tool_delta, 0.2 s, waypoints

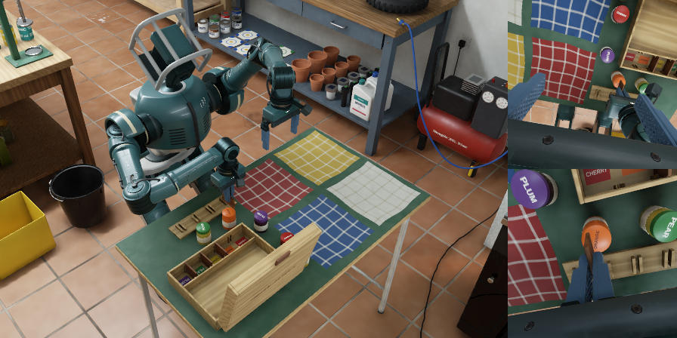R -86 1202 1252, -1 100 2, -73 1 -68, 4. L 78 952 1255, 0 100 0, -73 0 -68, 110. Base. Camera 1333, 0 65 76, 100 0 0

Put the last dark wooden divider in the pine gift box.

R553532500501501500496 B500500500
